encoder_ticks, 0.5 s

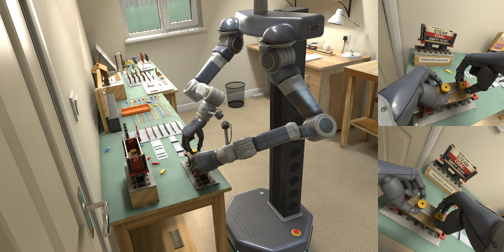R joints -16 51 -70 81 11 -93 79, 426 148 98, 1 0 -100, 100 5 1, 16, tips 15 30 124, 25 61 126, 6 62 126, -10 43 56, -22 42 51. L joints 106 37 -103 96 90 -52 -6, 428 216 81, 2 -78 -63, -100 -1 -2, 9, tips 20 -28 124, 18 -62 124, 6 -43 72, -10 -41 64, -22 -39 58. Torso joints 614. Base. Camera 692 1175 719, -22 -87 -43, -95 29 -11
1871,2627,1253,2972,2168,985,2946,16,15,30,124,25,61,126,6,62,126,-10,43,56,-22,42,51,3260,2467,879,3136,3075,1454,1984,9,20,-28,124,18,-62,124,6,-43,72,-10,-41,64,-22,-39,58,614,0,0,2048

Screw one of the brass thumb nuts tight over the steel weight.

2052,2636,1180,3042,2367,1258,2492,26,16,25,124,24,67,126,6,68,126,-10,42,56,-21,41,52,3255,2464,871,3123,3060,1457,1982,14,15,-26,124,15,-67,125,6,-43,72,-10,-41,64,-21,-39,58,614,0,0,2048
